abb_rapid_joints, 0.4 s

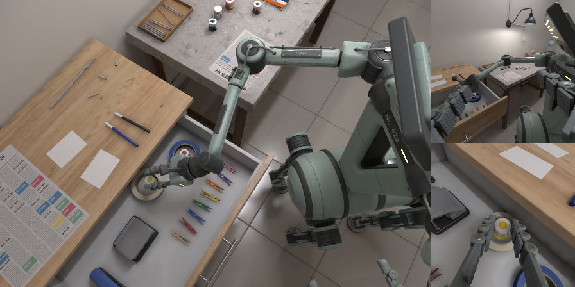R joints 79 25 -92 86 -151 71 84, 764 -91 108, 77 -13 -62, -17 -99 0, 30. L joints 21 53 29 114 -38 87 -18, 378 252 447, 8 -99 -7, -96 -10 25, 116. Torso joints 275. Camera 612 197 1065, -7 -36 -93, -98 19 0
T_ROB_R: MoveAbsJ [79.2,25.3,-91.6,86.2,-151.1,70.8,83.7], vmax, fine, tool0;
T_ROB_R: g_MoveTo 30.0;
T_ROB_L: MoveAbsJ [21.0,53.1,28.6,114.0,-38.0,87.3,-17.6], vmax, fine, tool0;
T_ROB_L: g_MoveTo 116.0;
Set_torso [274.8];

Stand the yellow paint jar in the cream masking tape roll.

T_ROB_R: MoveAbsJ [78.9,25.4,-91.8,85.9,-151.3,70.3,83.5], vmax, fine, tool0;
T_ROB_R: g_MoveTo 24.3;
